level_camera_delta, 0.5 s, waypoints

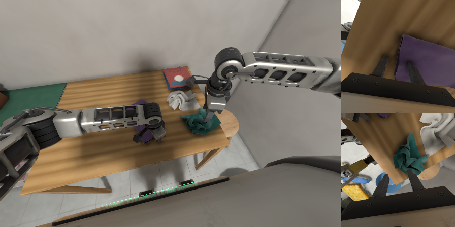R 143 371 264, 0 100 0, 12 0 99, 51. L -75 525 237, -6 100 7, -58 -9 81, 52. Base. Head -12 55. Camera 541, 0 82 57, 100 0 0

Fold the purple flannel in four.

R501499500501500501500 L494502508500500500469 B500500500
